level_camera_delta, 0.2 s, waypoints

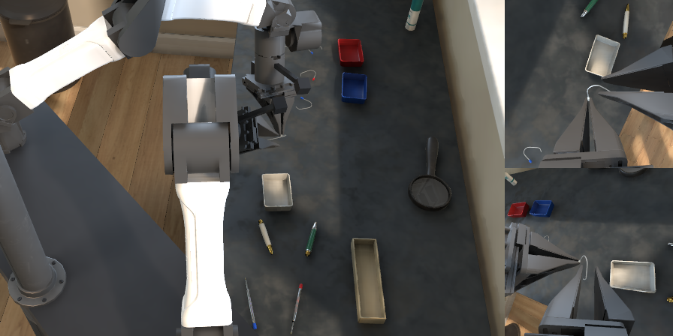R 77 914 804, 57 74 36, 9 38 -92, 19. L 91 923 838, 4 93 -35, -89 -13 -45, 3. Camera 1015, 3 78 63, 100 -4 0

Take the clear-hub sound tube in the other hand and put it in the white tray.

R500500500500500500487 L500500500500500500497
